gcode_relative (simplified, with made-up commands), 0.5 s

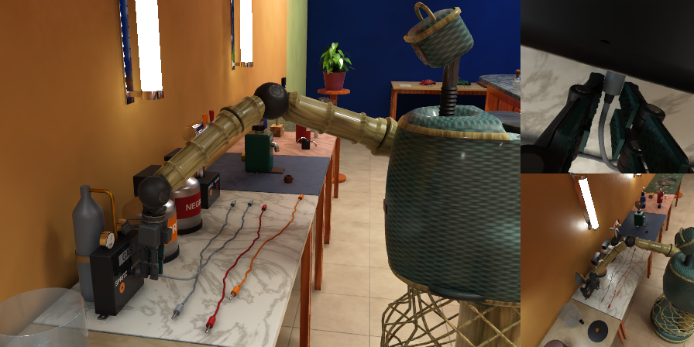R 852 212 71, 10 -1 -99, -10 -100 0, 20. Base. Camera 398 1463 722, 11 -95 -28, -99 -12 0

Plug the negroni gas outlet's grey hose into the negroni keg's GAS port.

G91 G1 X-6.3 Y0.4 Z7.6 A0.0 B0.1 C-1.0 S30.3
